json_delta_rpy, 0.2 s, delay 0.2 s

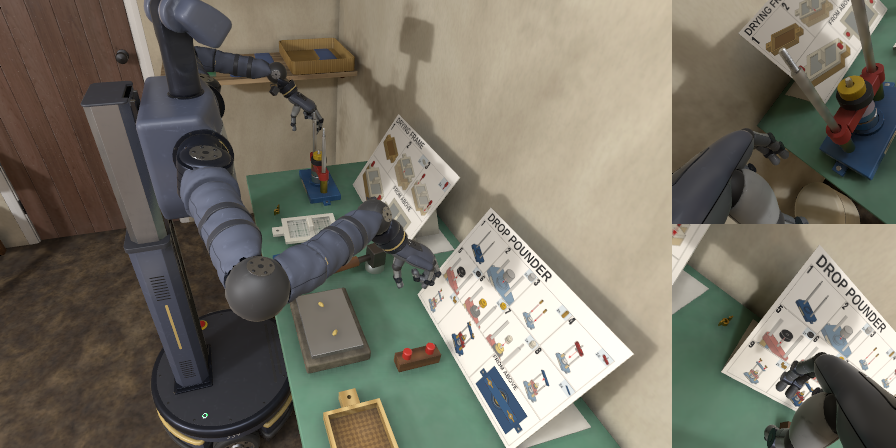R 488 -387 139, 0 -8 -100, 99 -15 1, 40, tips 15 19 124, 24 75 126, 6 74 125, -10 40 66, -21 39 59. L 419 441 151, 0 0 -100, -90 43 0, 70, tips 14 -4 124, 24 -89 125, 6 -89 125, -10 -40 66, -22 -39 60. Base. Camera 116 -995 837, 23 76 -61, 96 -27 2

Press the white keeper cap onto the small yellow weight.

{"right": {"position": {"x": 0.5, "y": -47.1, "z": -10.7}, "rotation": {"roll": 0.1, "pitch": 0.0, "yaw": -2.9}}}
